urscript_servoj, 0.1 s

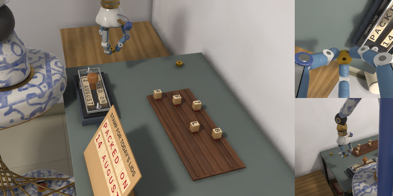R joints 29 20 50 129 -24 40 -137, 388 92 917, 0 1 -100, -100 9 0, 20, tips 0 -17 146, 15 9 146, -16 10 146. Torso joints 527. Base. Camera 211 -929 1499, 23 76 -61, 96 -27 3
servoj([0.5078, 0.3555, 0.8779, 2.2538, -0.4235, 0.6960, -2.3846])
rq_move(220)
set_thumb([0.000, -0.017, 0.146])
set_index([0.015, 0.009, 0.146])
set_middle([-0.016, 0.010, 0.146])
set_torso([0.527])
set_base([0.000, 0.000, 0.0000])

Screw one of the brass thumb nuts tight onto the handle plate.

servoj([0.6223, 0.2564, 0.9946, 2.3910, -0.3503, 0.6482, -2.5573])
rq_move(246)
set_thumb([0.000, -0.008, 0.142])
set_index([0.004, 0.002, 0.140])
set_middle([-0.004, 0.003, 0.140])
set_base([0.000, 0.000, 0.0001])
